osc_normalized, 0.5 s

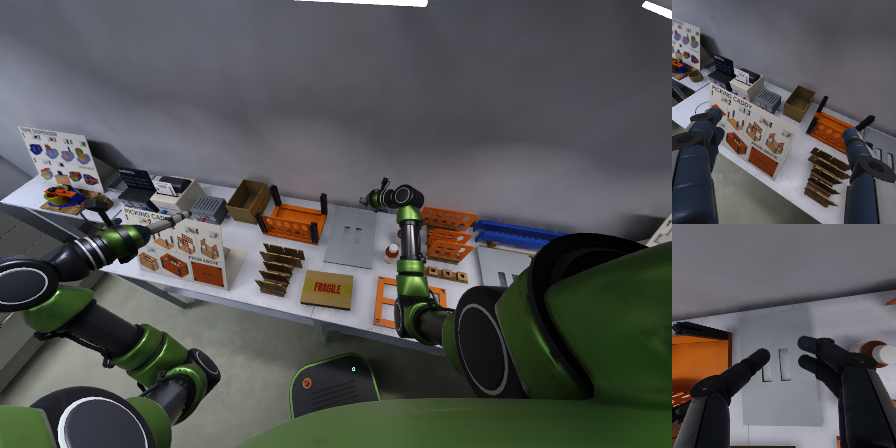R 651 -311 217, 50 -9 -86, -42 -90 -15, 30, tips 0 -24 146, 12 23 146, -12 23 146. L 525 333 489, 84 0 -54, 0 -100 0, 126, tips 0 75 145, 12 -74 147, -12 -74 147. Base. Camera 105 -18 922, 57 -14 -81, -24 -97 0

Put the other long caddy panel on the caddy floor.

[-0.095, -0.542, 0.001, 0.119, 0.026, -0.570, 0.53, 0.000, 0.000, 0.000, 0.000, 0.000, 0.000, 0.000, 0.000, 0.000, 0.000, 0.000, 0.000, 0.000, 0.000, 0.000, -1.00, 0.000, 0.000, 0.000, 0.000, 0.000, 0.000, 0.000, 0.000, 0.000, 0.000, 0.000, 0.000]
